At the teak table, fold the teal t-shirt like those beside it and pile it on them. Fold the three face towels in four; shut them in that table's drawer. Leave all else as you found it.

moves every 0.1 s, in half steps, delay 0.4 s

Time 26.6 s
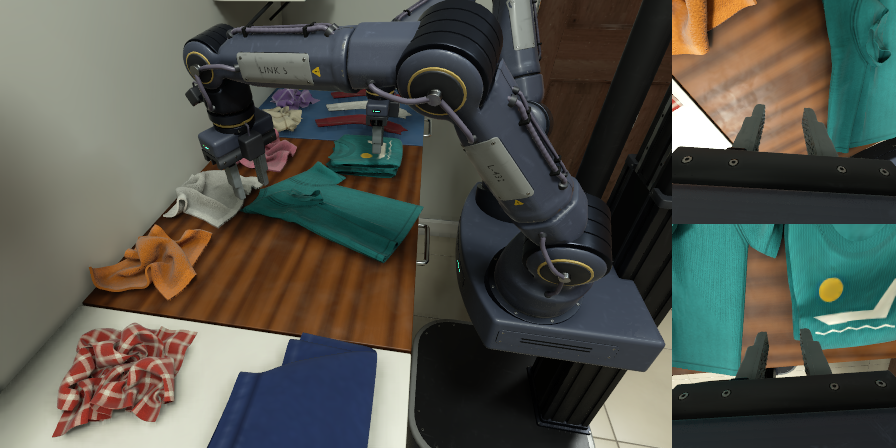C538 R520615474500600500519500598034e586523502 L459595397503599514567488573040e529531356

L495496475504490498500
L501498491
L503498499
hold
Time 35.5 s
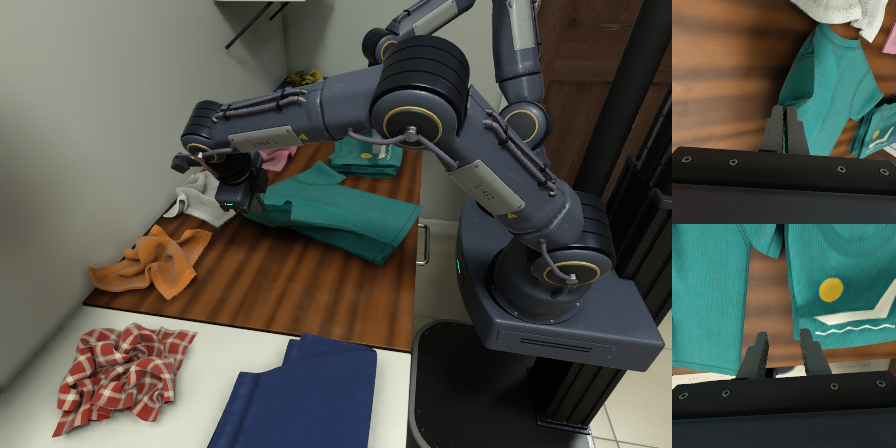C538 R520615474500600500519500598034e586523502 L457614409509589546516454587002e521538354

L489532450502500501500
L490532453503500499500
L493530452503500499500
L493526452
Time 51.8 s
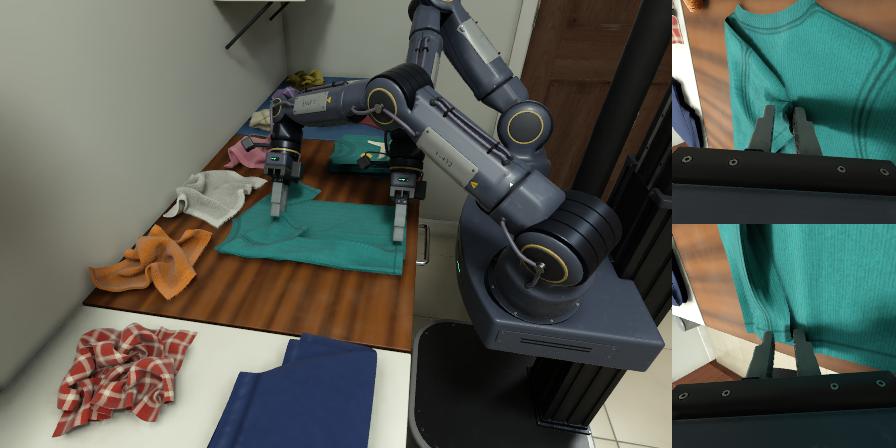C538 R527633407489579440515561577020e552541504 L463632429488577437514564575019e524561415

L500498500
hold
hold
R503486507506500499500 L503486502507500500503
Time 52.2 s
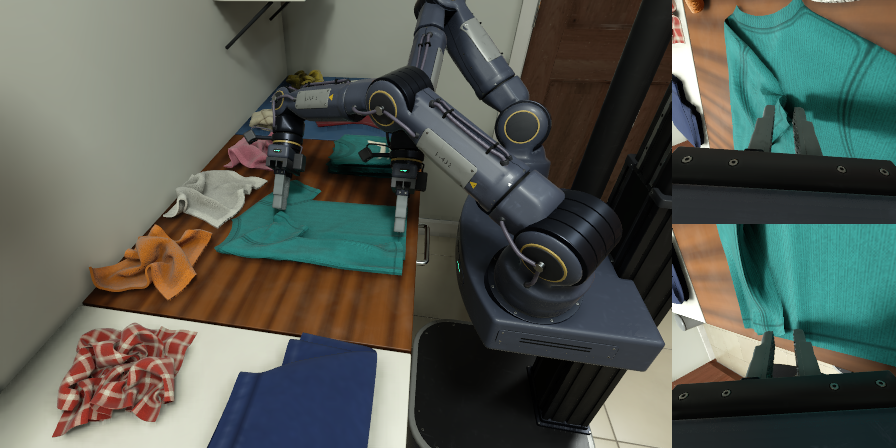C538 R528630412488579440515561577020e556542509 L463629433488577437514564575019e525563417

R503472514511500498503 L505474508514500497504
R505468518513500499500 L505466508517500496500
R503468521516500498504 L505468503519500496500
R503472528517500496500 L506470499519500496500
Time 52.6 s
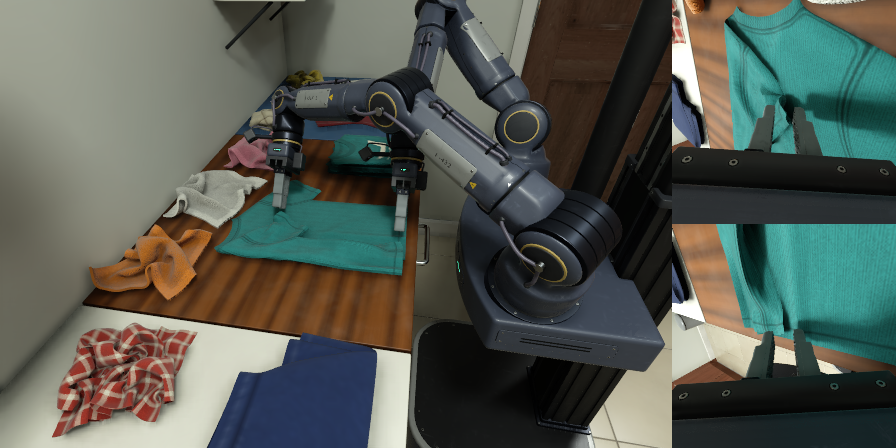C538 R528630412489579440515561577020e556542509 L463629433488577437514564575019e525564417

R505476537517500496500e528490508 L506472494518500497500
R506480547518500497500e531490511 L504476486518500497500
R505480555518500497500 L504476476517500496503
R505480565519500496500 L504474464518500495500
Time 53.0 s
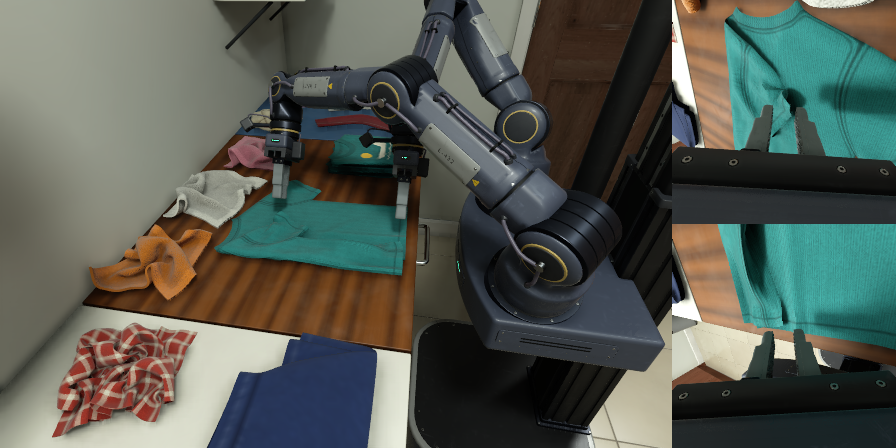C538 R529624416490584447516554583024e562538510 L464623435490584447516554582023e525557413

R506482575522500495504 L507474457519500496505
R506484580522500495500 L509476453518498497500
R505486584521500497506e552486505 L510480452518498497500
R502488582521500497500 L513484458519500496500
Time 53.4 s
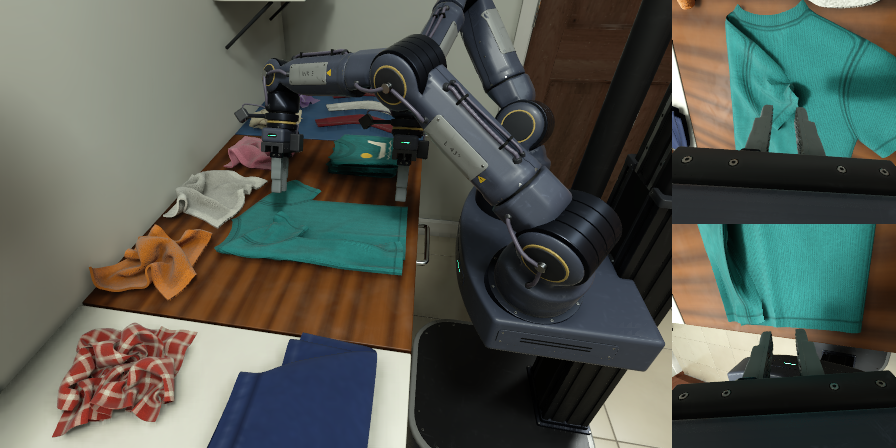C538 R529619426492591459517542589024e571535512 L465618432492591458517542589023e526548404

R498488580522500495500 L517488466519500496500
R491490577519500496500 L525492476518500497500
R480494575517500496500 L536496485517500496504
R466496575514500497500e490516515 L553498489514500497500
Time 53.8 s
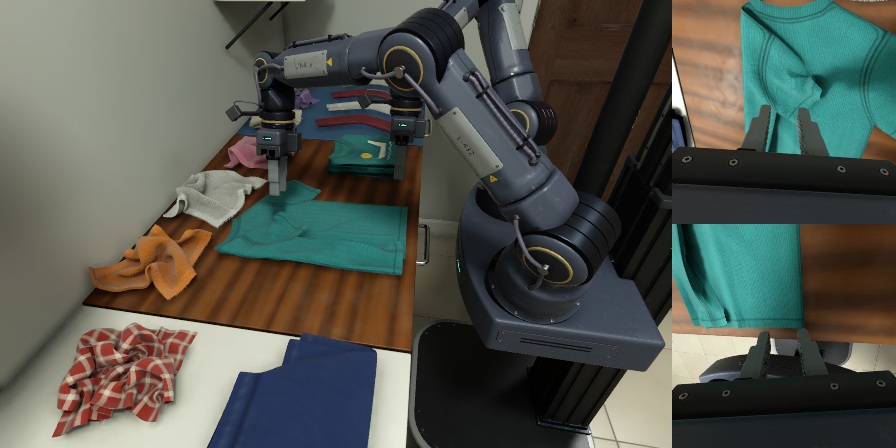C538 R530615444495596474518527595030e583531513 L466613422494596472517529594028e528537390

R449496576511500498504e477524525 L568498487512500496506
R435496575510500499500e462530526 L580496483511500498500
R429496566510500499506e450532522 L585498483511500498500
R427498555510500499500e440534516 L585500483512500496500
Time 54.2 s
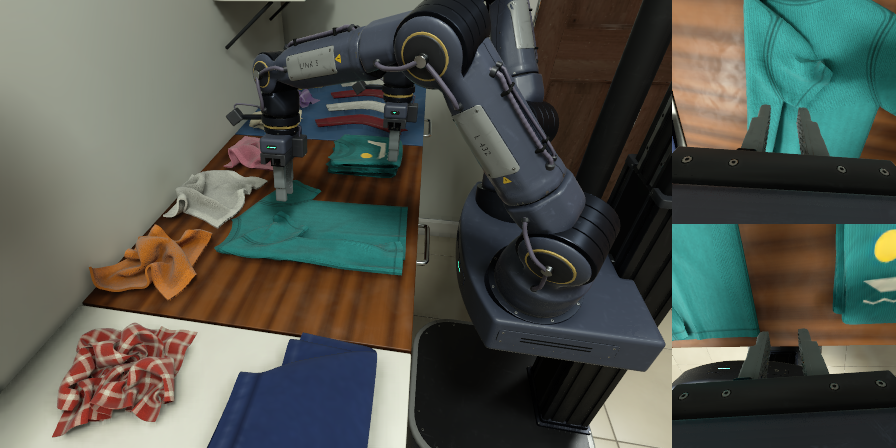C538 R528614462498599488519512597030e589529512 L471611417497599486518515597028e532530378

R425498539510500499500e434534507 L581498485511500498500
R423500520507500500500e428536501 L577500495508500498500
R422502502e428536497 L574504507
R422508492e427538488 L573510523
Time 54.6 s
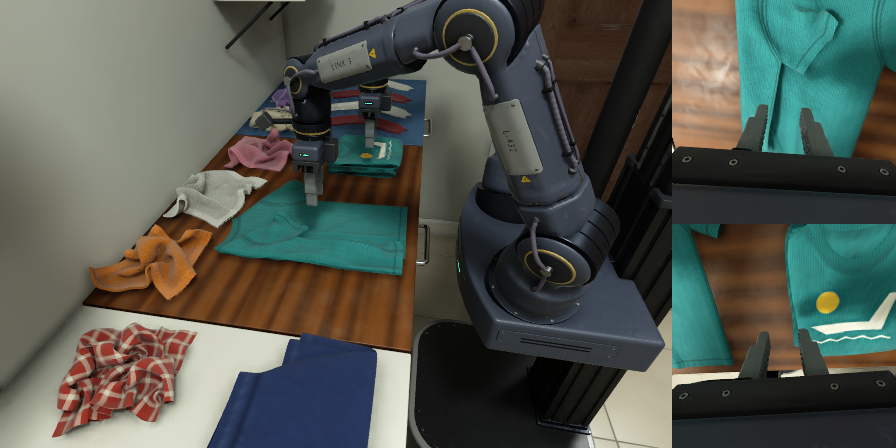C538 R514613478500600495519505598030e581535518 L488611414498600494518506598034e542522368

R422512485e426538481 L574514536
R423514479e427538477 L572516547
R431514474e434536474 L567518551
R442516475 L558520550
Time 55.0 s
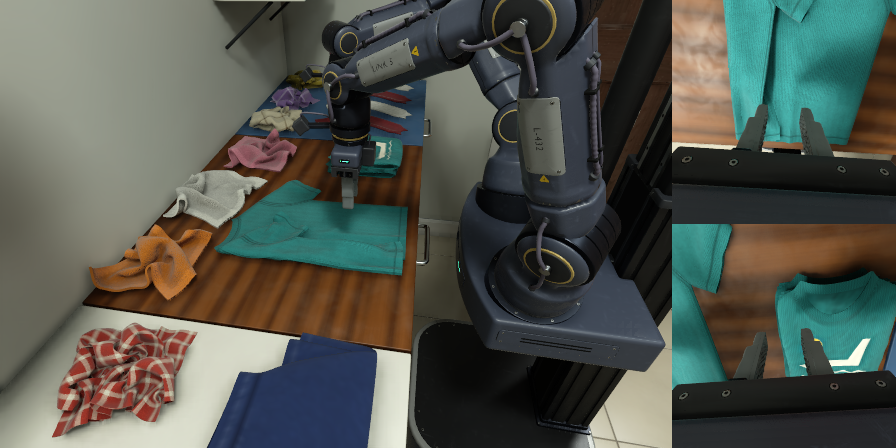C538 R497613484501600499519500598036e566543518 L505612413500600501518499598034e551518360

R453518477 L550522544
R465520477 L538522537500500500500
R472522477 L530524534
R476526478 L524528532
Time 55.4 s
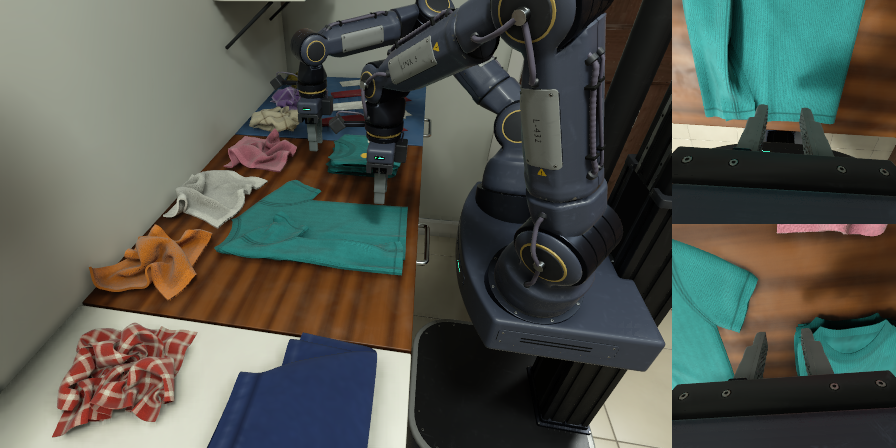C538 R480616480501600499519500598036e551551514 L520616423500600500518500598034e554517364

R481532481 L522532528
R487532480 L517532525e483512534
R491528480 L512528522
R496516488 L507516512
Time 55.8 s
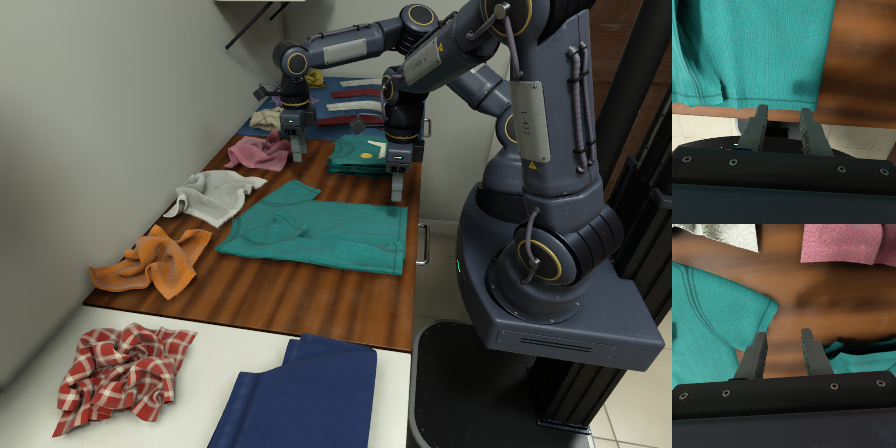C538 R472621475500600500519500598036e542556508 L529621432500600500518500598034e553518372

L505504503
L503500499
hold
R501502498 L501500498
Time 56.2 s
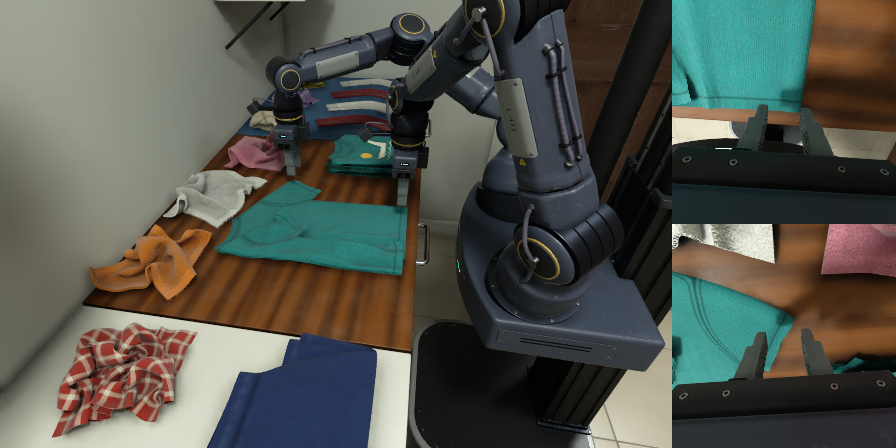C538 R468628471500600500519500598036e538560506 L532628438500600500519500598034e550520380

R502512501499500502500 L500510500497500501500
R503522502497500501500 L501524503
R502528504494500501500e499522516 L501528506494500501500
R502528501493500503500 L502528504494500501500
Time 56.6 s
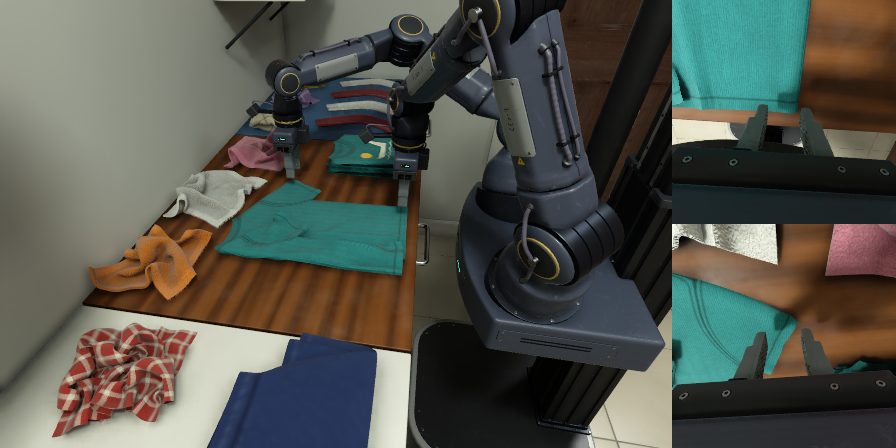C538 R468629471500600500519500598036e537561505 L533629438500600500519500598034e550520381

R502522501494500501500 L501522503494500501500
R501514498 L501516498
R501510498 L501510498
L501506498
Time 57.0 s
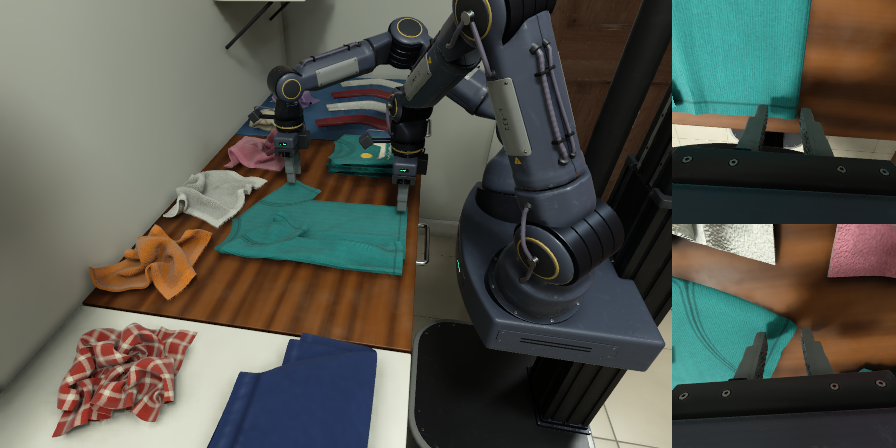C538 R468633471499600497519503598036e538563507 L533633439499600497519503598034e549522385

R501504498
R501504498500500500494 L501504498500500500496
hold
hold
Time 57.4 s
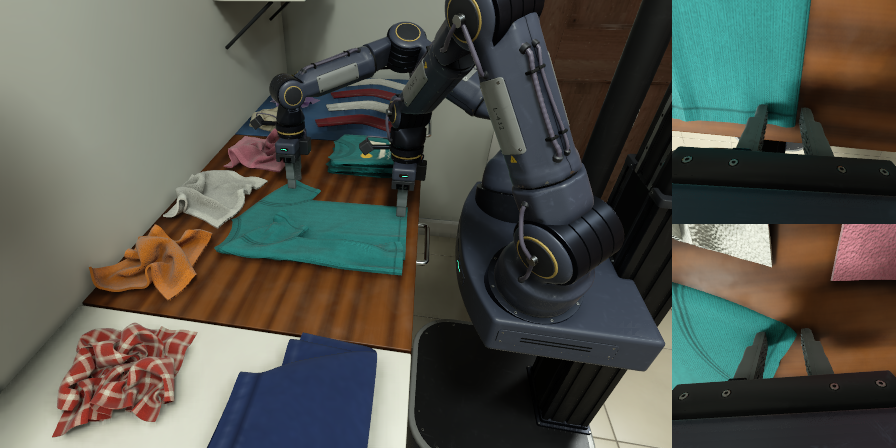C538 R468637471499600495519505598036e538565509 L533637440499600495519505598034e548523389

hold
R502504497500500500492 L501504498500500500493
L500504496
R502504497500500500496 L502504494502500501494
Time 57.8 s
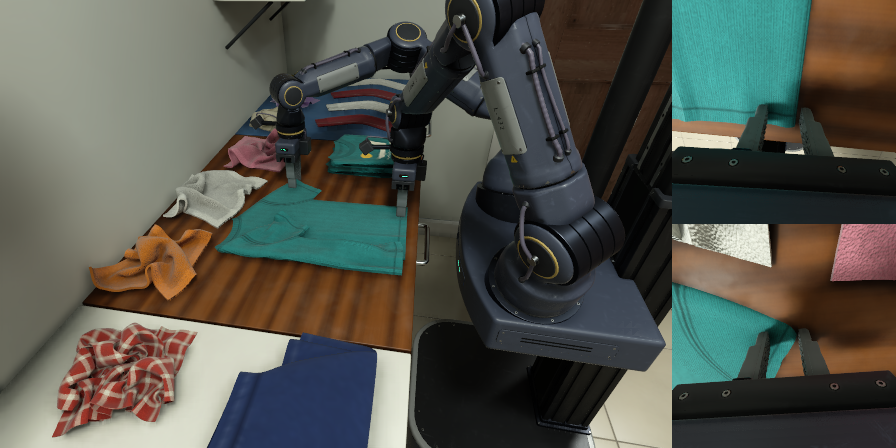C538 R468637472499600495519505598031e537565509 L533637440499600495519505598032e548523389

R502504494 L500504493
R501504491501500498494 L500504493500500500495
R499504490 L501504491
R501504491500500500496 L501504491501500498496
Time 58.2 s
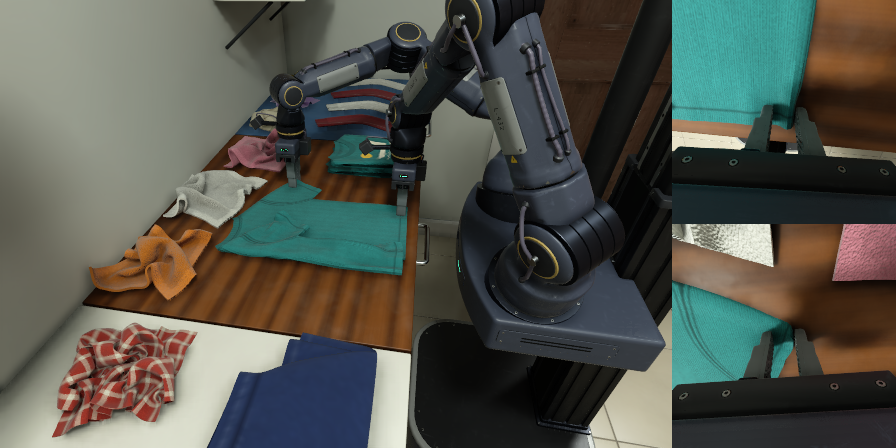C538 R468637471499600495518506598019e537565509 L532637439499600494519506598019e548523389

R501504491 L500504488
R503504492500500500495 L499504490500500500495
R501504491 L499504490
R501504491 L501504491
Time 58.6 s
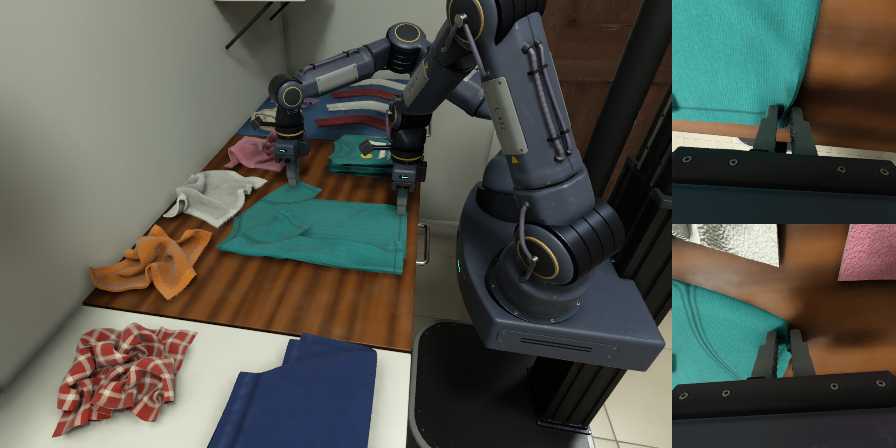C538 R467637470499600494519506598009e537565508 L532637438499600494519506598009e548523388

R501504491 L501504491
R501504491 L501504491
L500504493500500500490
hold
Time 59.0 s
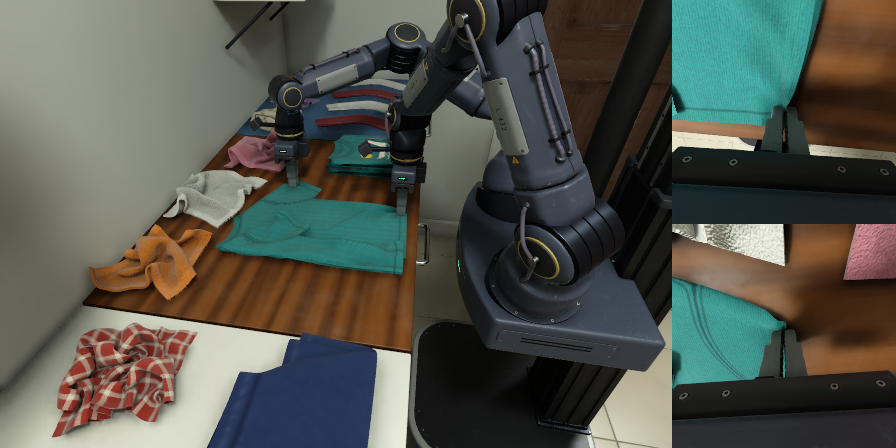C538 R467637469499600494519506598003e537565508 L532637437499600495518505598003e548523387

hold
hold
R502490497503500499500 L502498497
R502474497 L502490497
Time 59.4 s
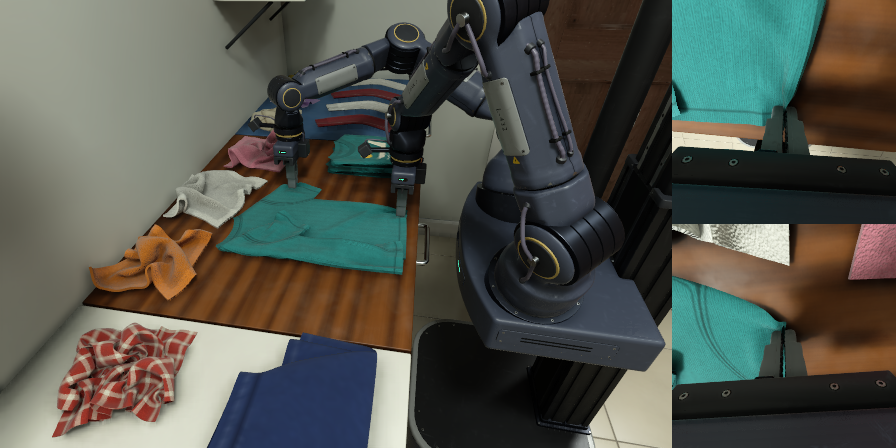C538 R467637468499600494519506598003e536565507 L532637436499600495518505598002e548522386

R502460497 L504484498503500499500
R502452497503500499500 L503478499504500500500
R500448493506500499500e498486484 L502478497506500499500
R498446484506500499500 L502478494506500499500
R496448469508500498500 L498478489507500500500
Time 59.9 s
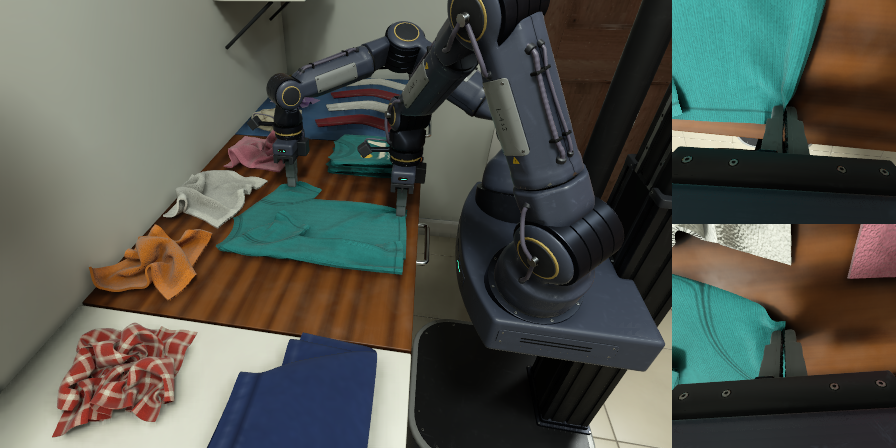C538 R467635467499600496519505598003e536564506 L532636436499600495518505598002e548522386

R493446455510500499500 L498476484508500498500
R491450447511500498500 L499478480511500498500
R491454444511500498500 L498480477511500498500
R490460439513500499500 L496480476513500499500
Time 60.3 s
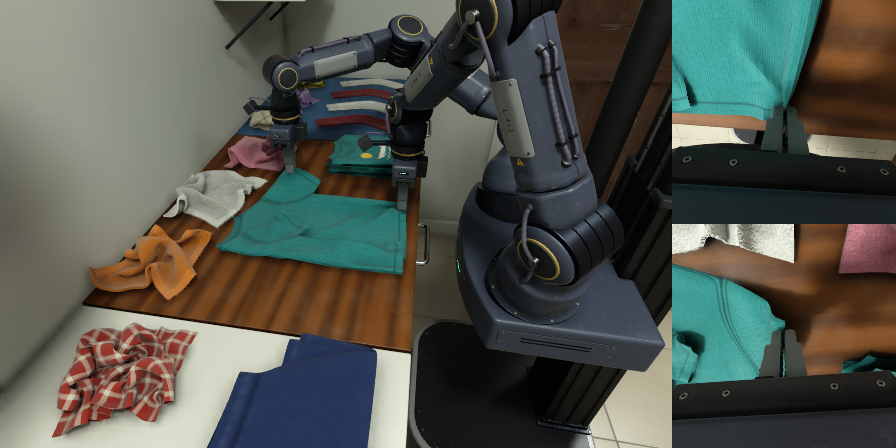C538 R467624466500600498519502598003e536560503 L532632436500600499518501598002e549520381

R490464434516500498500 L497484475514500497500
R489478431516500498500 L497490472514500497500
R489494436514500497500 L496496473514500497500
R491500440514500497500e476528416 L497500475514500497500
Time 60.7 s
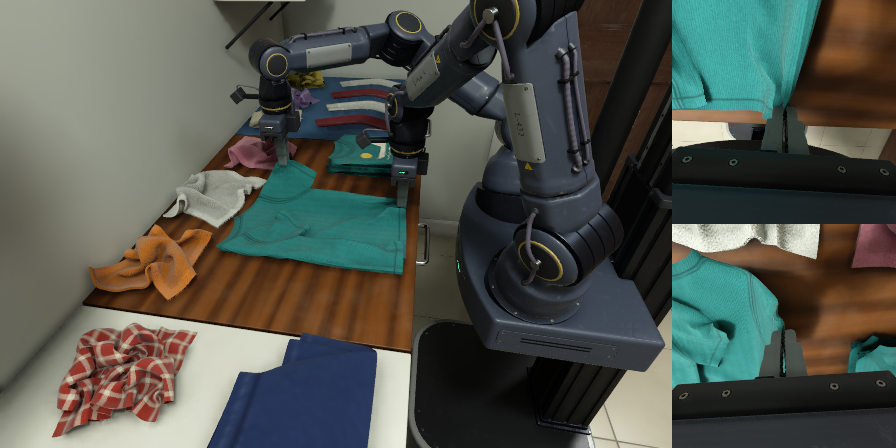C538 R465613455501600506519494598003e532556490 L531627432501600506518494598002e551518371

R491502440516498498500 L497502475514500497500
R491506444513498499500 L496502476514500497500
R492508454510500499500 L497504479511500498500
R496504473507500500500 L500502488507500500500
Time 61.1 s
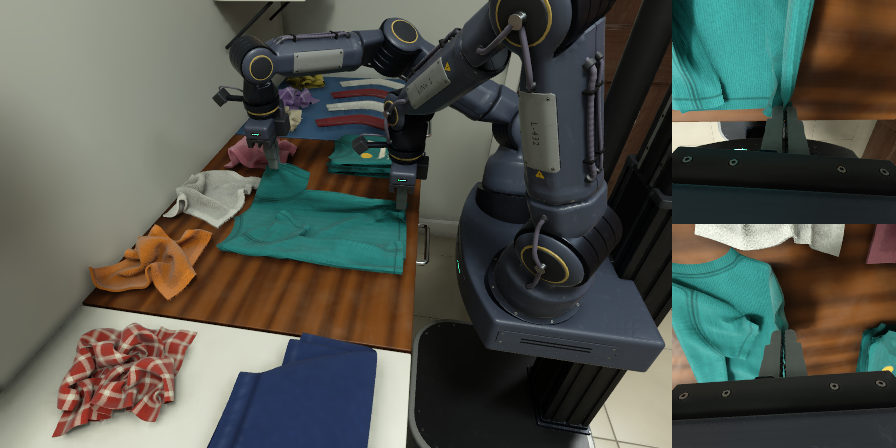C538 R462608441503599517519483597003e527557471 L530625426503599517518483597002e553517361

R502500494 L501500498
hold
hold
hold
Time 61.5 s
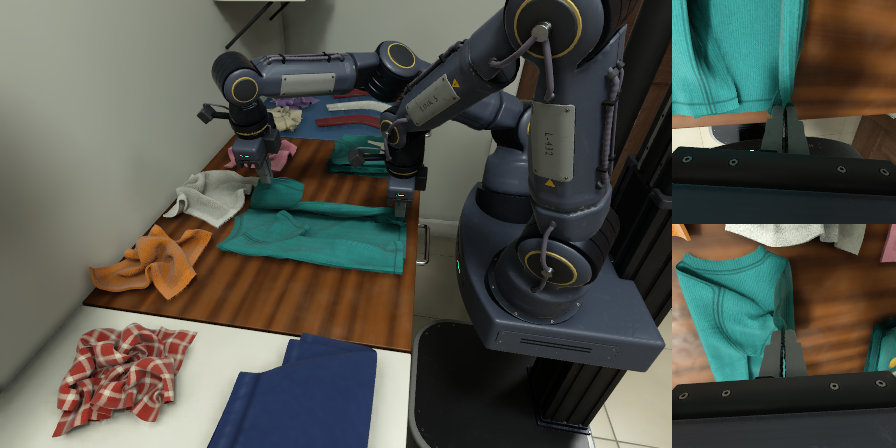C538 R460610428505596526518474595003e524564452 L529626420505596526518473595002e554517353

hold
L503500502
R503498502
hold
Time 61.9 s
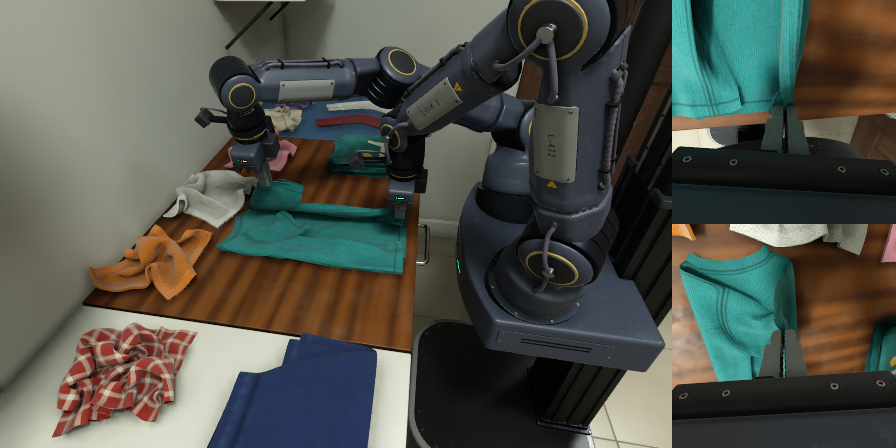C538 R460610428505596528518472594003e524565450 L529626420505596527518472594002e555517353

hold
L502498501
hold
hold
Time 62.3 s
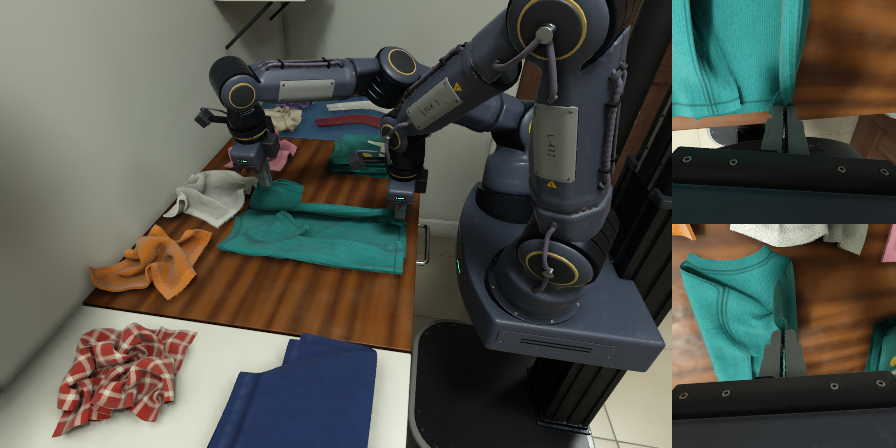C538 R460610428505596527518472594003e524564451 L529626420505596527518472594002e554517353

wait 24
R503500499
R500506488505500508500 L500502496506500499500
R497514475509498515500 L499506490511500498500
R497520467513496520500 L500508486514500497500
R497526465515496524500 L500508486517500496500
R495532463515496524500 L500510486518500497500
R494536465518496524500 L498512484518500497500
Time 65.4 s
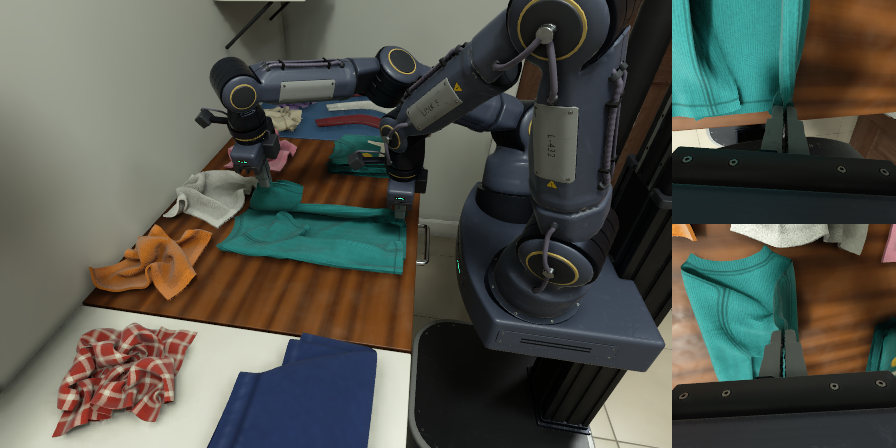C538 R459610427503596529518471594003e524564451 L529626420505596529518471594002e554518352

R494538468516498522500 L499514487519500496500
R497540472516498520500 L499514490519500496500
R499540476516498515500e499528468 L501514491519500496500
R499536480514498511500 L500514493518500497500
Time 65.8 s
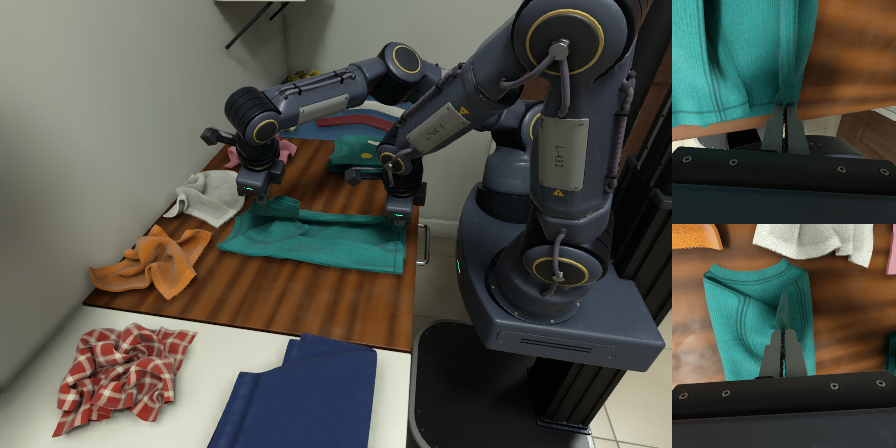C538 R458616419486591539521464591003e525562448 L528628417507591540517459590002e554519347

R499530487511498509500 L502514494516500498500
R500526493509500508500 L502510497513500499500
R502514497507500504500 L503504499
L502500501503500499500
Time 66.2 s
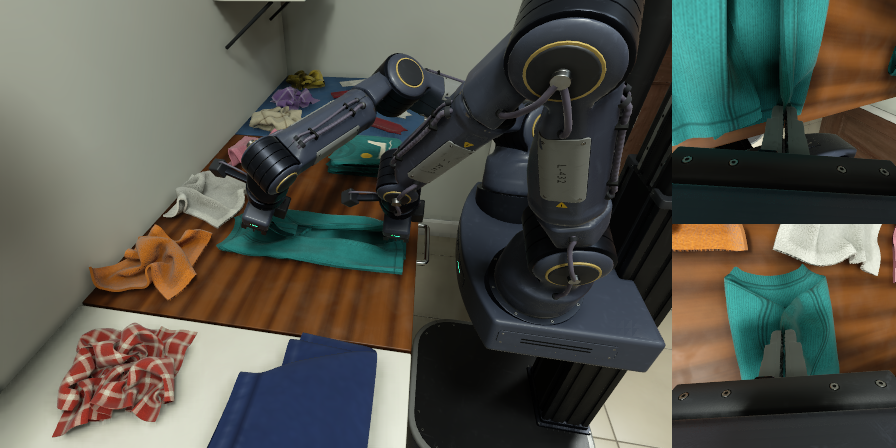C538 R457625412472582550525456586003e526566440 L528631414510584553515446583002e549522340

hold
hold
hold
hold
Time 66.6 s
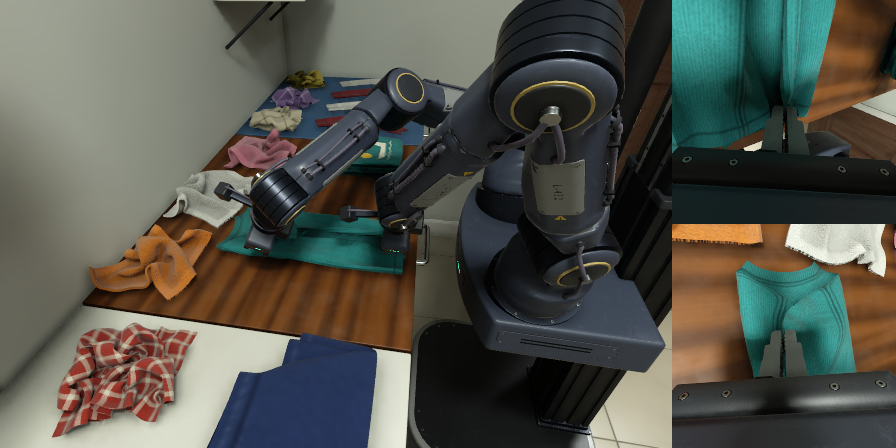C538 R456631410468577555527451583003e526570435 L528634413511579561514438577002e545526335

hold
hold
hold
R502498501500500500510 L502500501500500500510
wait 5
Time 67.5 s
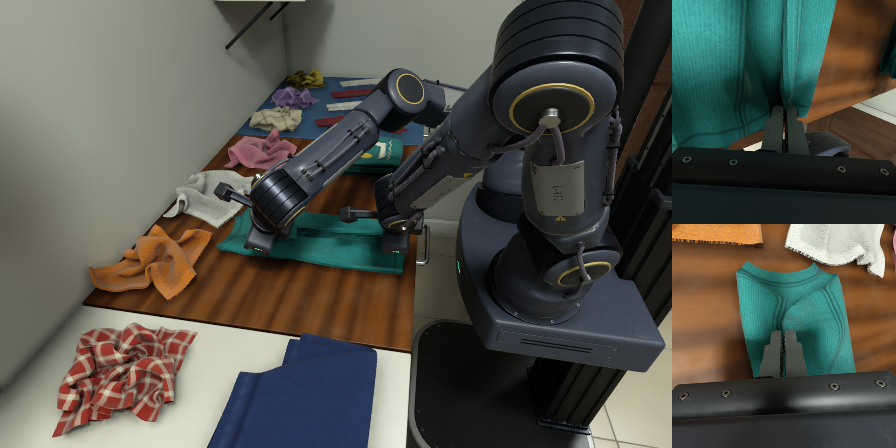C538 R456631410468577555527451583003e526570435 L527634413511579561514438577002e545526335

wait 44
R502498501499500502507 L502498501499500502507
R502496501 L502496501
R502492501500500500500 L503494499
R503492499 L502492497
R503492495 L500492493
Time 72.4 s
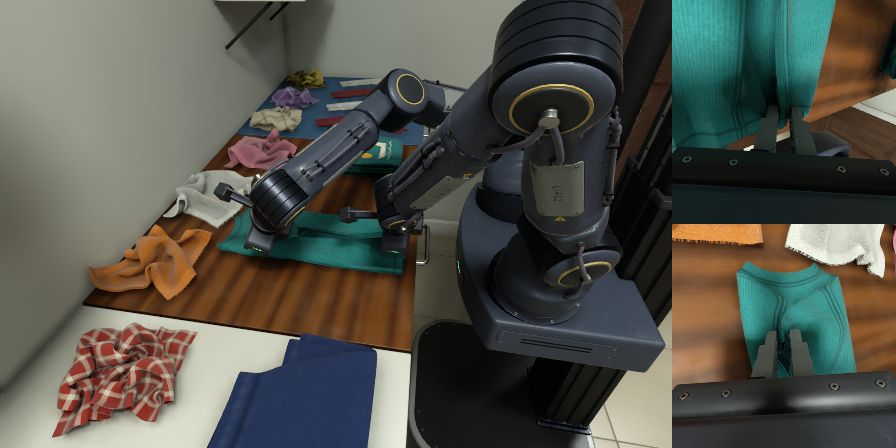C538 R456631410468577555527451583013e526570435 L527634413511578561514438577012e545526335

R501490491 L500492488
R500486488 L498488484
R500480488 L497480482
R499480490 L500480486
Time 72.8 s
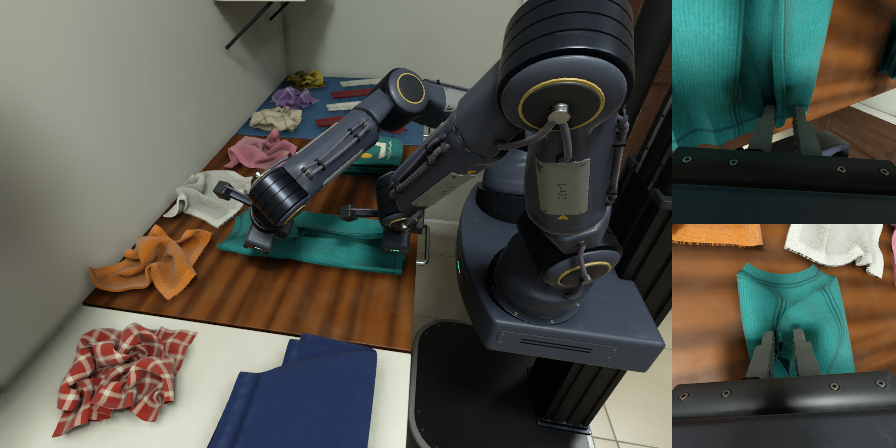C538 R456630409468577555527452583020e526570435 L527633412511579561515438577019e547525335

L502488494
hold
hold
hold
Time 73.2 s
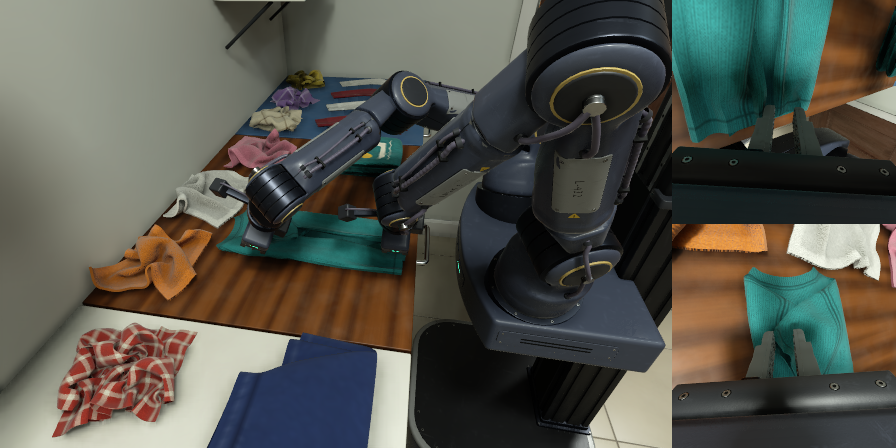C538 R456627407468577555527452583020e527570432 L527630408511579561515438577019e552524334

R503488502498496499500 L499492494498506503500
R506480502496492495503 L499486487496510507503
R506478502494492494500 L501482484496512509503
R508478503494490494500 L500480481496512509500
R509478504494490494500 L497480482495514511500
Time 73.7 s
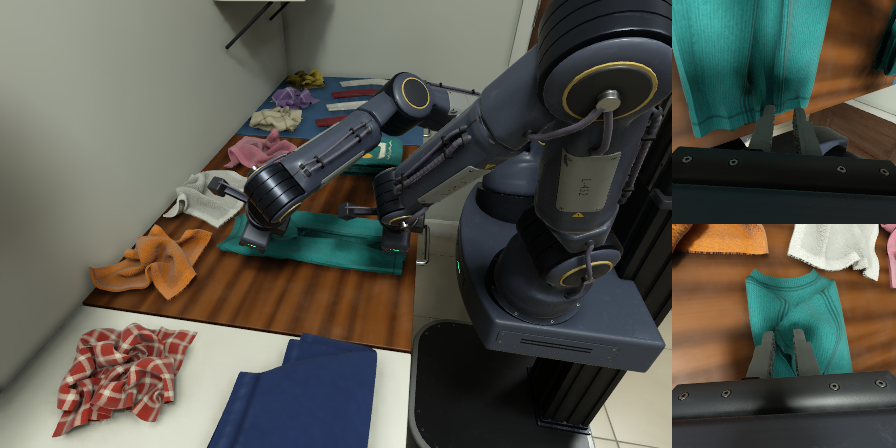C538 R456626406468577555527452583020e527571431 L527629408511579561515438577019e554523334

R512478503494490494500 L497482482495514511500
R512480503493488493500 L497482482494516513500
R514482504493486493500 L497484482494516513500
R517482511493484493500 L497486482494520513500
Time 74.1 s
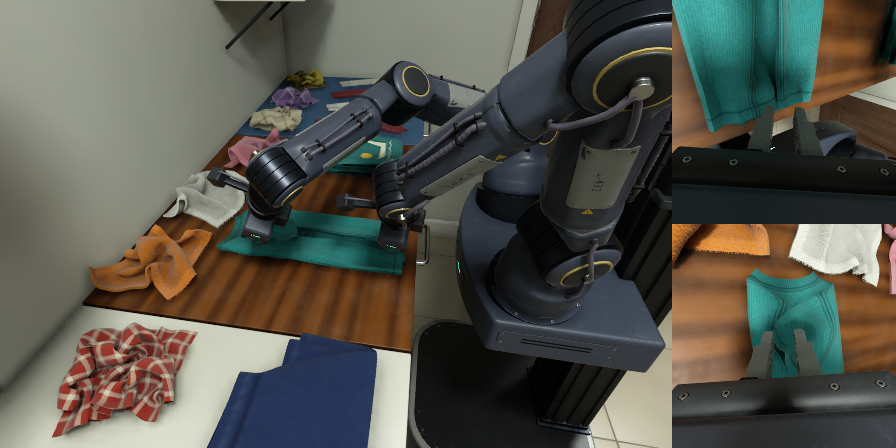C538 R457622406467580551520453586023e527566435 L526625404511581558525442577022e560521334

R522482514492478490504 L500488478494522513504
R528482523490476489500e503470569 L498488477492522512500
R534482532490474489505e507468581 L498488477492522512506
R539484539492474490500e514466585 L500488478494524513500
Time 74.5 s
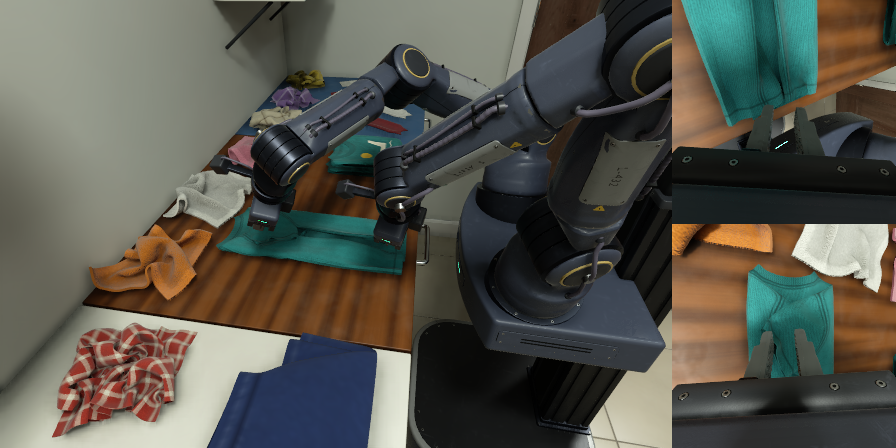C538 R459618407467584544509457590023e528560442 L525622400510584553539448576022e566519335

R544484543490472489500 L500490478493524515500
R547486545490472489500 L498490477493524515500
R552486545490472489503 L500490478493526515500
R554488542489472488500 L500492481491526513500
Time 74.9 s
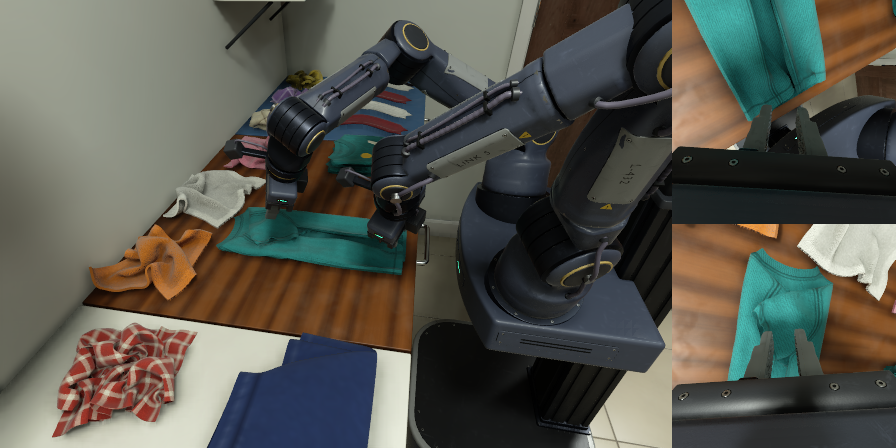C538 R465614412467589532490463592027e529553456 L524619394510588547556456570028e570518335

R554490537489472488500 L501494487491526513504
R552492526490472489500 L501496491493526515500
R553496517492470490503e525498554 L502498494493526515505
R557500508497466491500 L501500498493528515500
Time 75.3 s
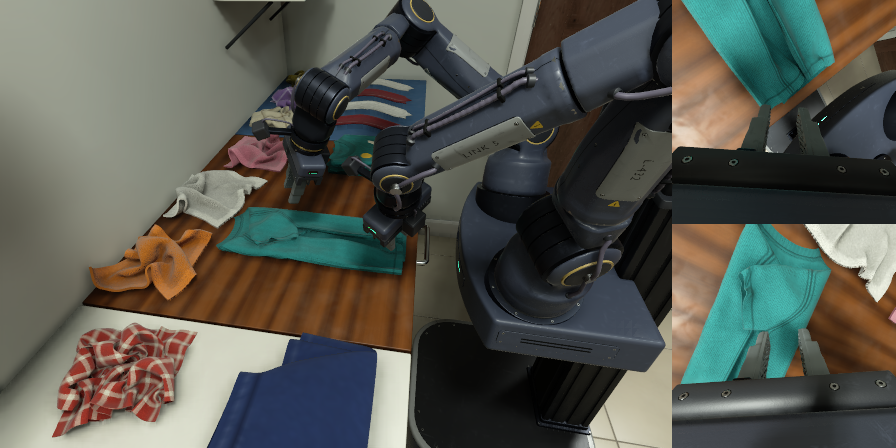C538 R474612421468593519467471590031e535546475 L524617389509591541573466560028e574517335

R558502502500464493500 L502502501491530513500
R563504498499464494500 L502504501490532515500
R566508497499466494500 L502506504492530516500
R570510495500464496500e518500528 L501506506493530515500
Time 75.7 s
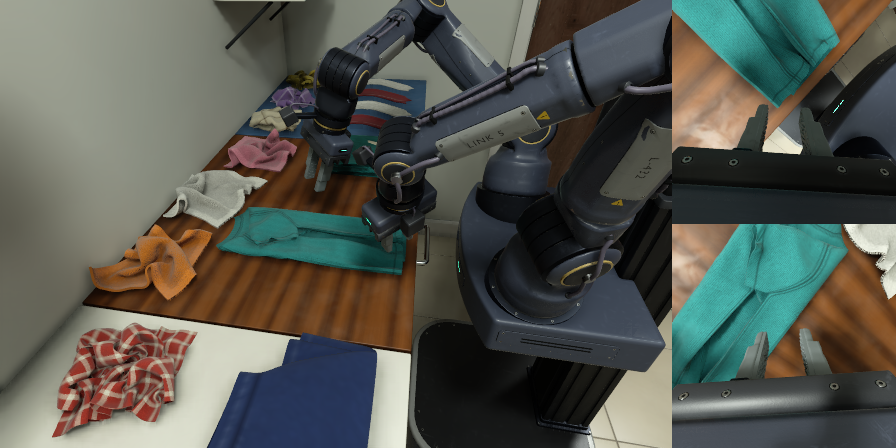C538 R486610427473596505446481582034e542543490 L523616387506594534586478545033e576517336

R571512493500464496503e514502526 L501508503491530513503
R565514495499466494500e514502523 L501510503491528513500
R561514494499468494500e511504519 L501510506491528513500
R559516493500468496500e505506518 L503510507492528512500
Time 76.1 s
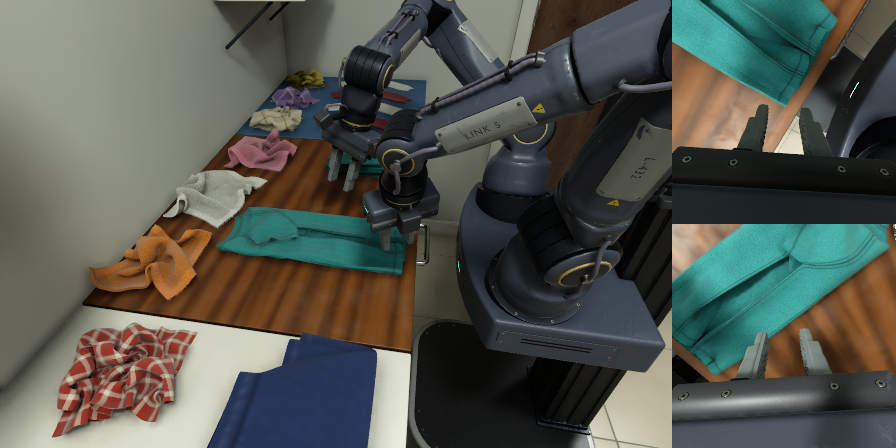C538 R499611427477597498425484564034e548541497 L523617387503596527597491524033e576517336

R552516493499470497500 L502510504494526513500
R543516492499472497500 L502510504494524513500
R535516494500476496500 L502510504494518510500
R529518492499486497500 L501512506497510505500
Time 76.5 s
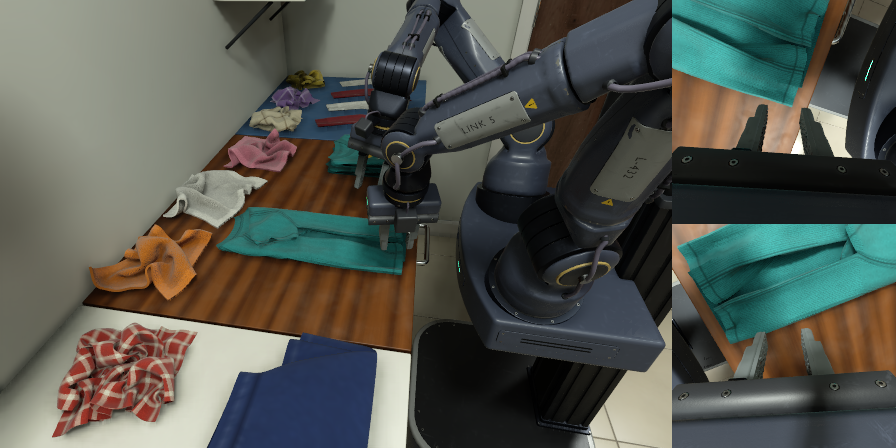C538 R514615426482598492410487541037e551541502 L523620388498598520600501502036e574518336

R525522490 L503512507
R521524485 L505514508
R518526483 L505514508
R513524484 L503514507500500500500
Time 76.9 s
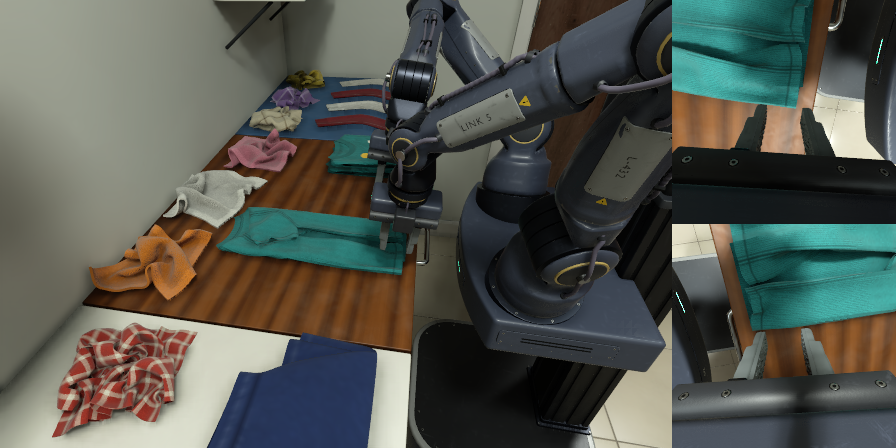C538 R524618424486598489403489521037e551543504 L523622389493598516598510484036e572518336

R510522488e480512487 L503512507
R507512493
hold
hold
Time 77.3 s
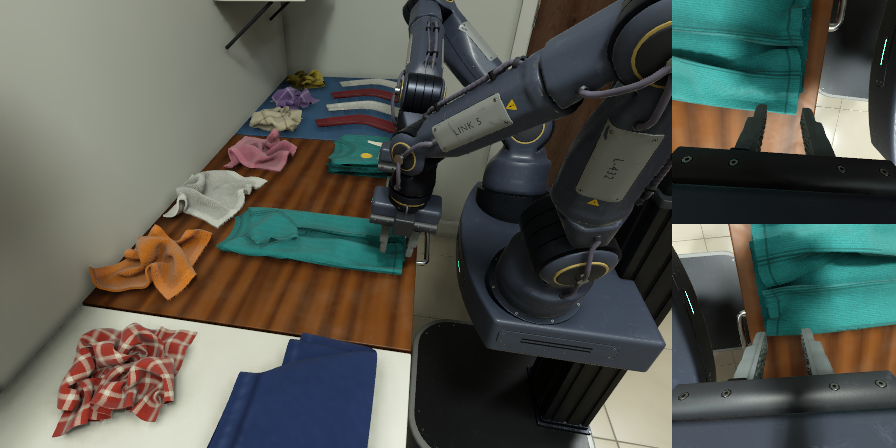C538 R528624421487598488403489520037e548543502 L524625391493598516598510483036e568518336

hold
R502512501 L501512498
R501526503503500499503 L500526496499500502503
R502530501 L502530494497500501500
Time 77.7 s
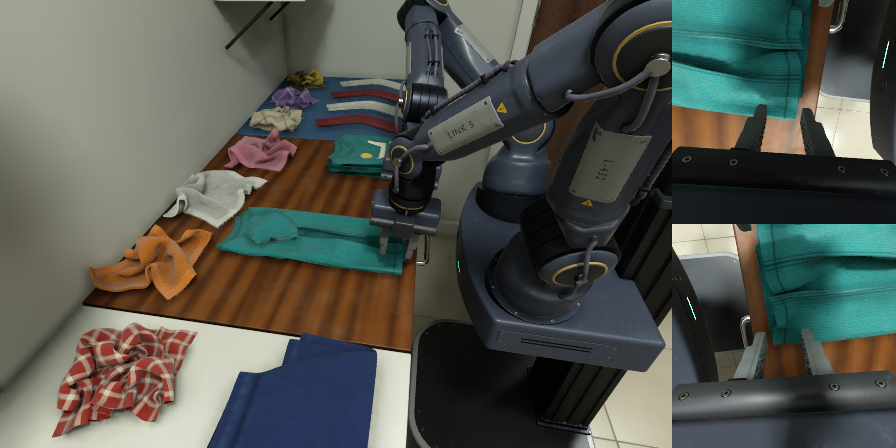C538 R529627419487598488403490520037e545545500 L524627392493598516598510482036e566518336

R502530501 L503530495
R503526502 L503526499
R502520501 L502520501
R502514501 L503514499
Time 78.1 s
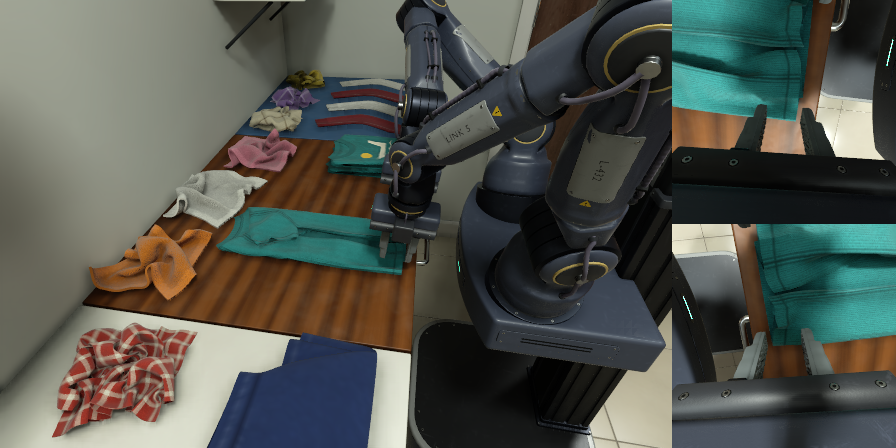C538 R529630420487599489402490520037e544546499 L524630391492598516598510483036e563519336

R502510501 L503510499499500502500
R503506499
hold
R503506499500500500494 L503506499500500500494
